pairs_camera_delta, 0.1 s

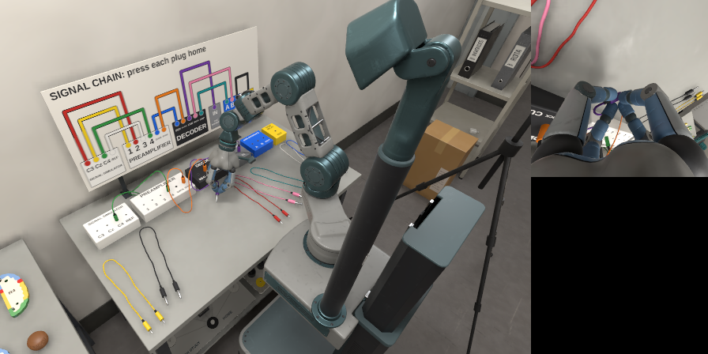R -173 42 1212, -24 89 39, -60 18 -78, 9, tips 0 -18 156, 11 0 153, 0 9 152, -18 0 156. Base. Camera 965, 6 -72 -70

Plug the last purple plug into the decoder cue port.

position x=+2 y=-35 z=+8 rotation rx=+17.3 ry=-10.3 rz=-2.3 grip=-9 thumb thumb_x=+0 thumb_y=+10 thumb_z=-5 index index_x=-12 index_y=+0 index_z=-7 middle middle_x=+0 middle_y=-11 middle_z=-7 ring ring_x=+18 ring_y=+0 ring_z=-10 | base forward=+0 left=+0 turn_left=+0.0
